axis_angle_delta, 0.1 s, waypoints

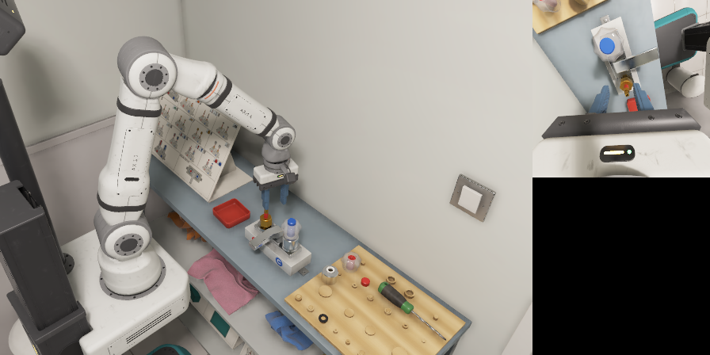R 447 -113 1018, -1 0 -100, -96 28 1, 43. Base. Camera -249 -807 1873, 54 57 -62, 74 -68 2

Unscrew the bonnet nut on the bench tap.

position: -0.1 2.8 -5.0; rotation: 0.00 0.00 -1.00 13.5
base: 0.0 0.0 0.0
